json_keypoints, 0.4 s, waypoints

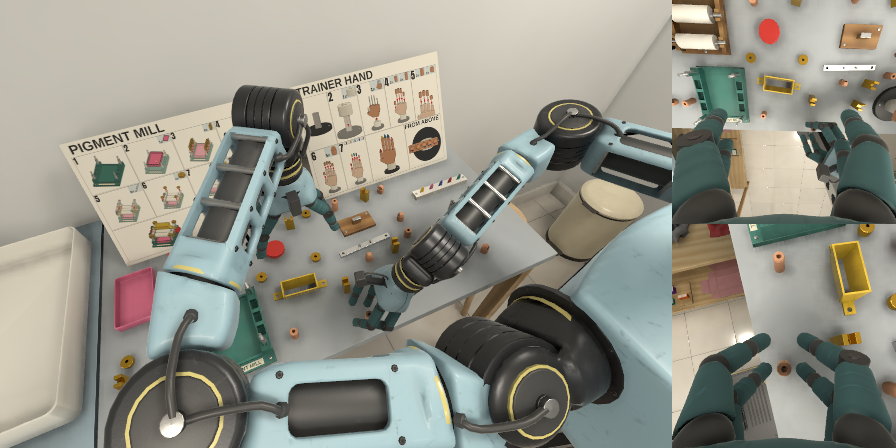R 287 260 55, 14 49 -86, 96 -27 0, 26, tips 18 -21 131, 19 21 131, -19 21 131, -19 -22 132. L 400 340 236, 0 0 -100, 0 -100 0, 112, tips 19 66 131, 19 -66 131, -19 -66 131, -19 66 131. Base. Camera 60 401 676, 57 -23 -79, -41 -91 -3
{"right": {"points": [269.9, 201.3, 158.2, 264.9, 266.6, 55.1, 309.0, 254.0, 55.2], "thumb": [18.4, -21.1, 131.1], "index": [18.6, 21.1, 131.3], "middle": [-18.6, 21.3, 131.1], "ring": [-18.6, -21.6, 131.5]}, "left": {"points": [400.7, 340.0, 355.9, 400.4, 274.1, 235.9, 400.4, 405.8, 235.9], "thumb": [18.6, 66.1, 131.0], "index": [18.6, -66.1, 131.1], "middle": [-18.6, -66.1, 131.0], "ring": [-18.6, 66.1, 131.0]}, "base": [0.0, 0.0, 0.000]}

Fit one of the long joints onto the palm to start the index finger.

{"right": {"points": [270.3, 201.6, 143.0, 265.3, 267.0, 39.9, 309.5, 254.3, 40.0], "thumb": [18.4, -21.6, 131.1], "index": [18.6, 21.0, 131.4], "middle": [-18.6, 21.0, 131.0], "ring": [-18.6, -20.8, 131.4]}, "left": {"points": [400.6, 339.8, 355.9, 400.4, 274.0, 235.8, 400.4, 405.7, 236.0]}, "base": [0.1, -0.1, 0.000]}
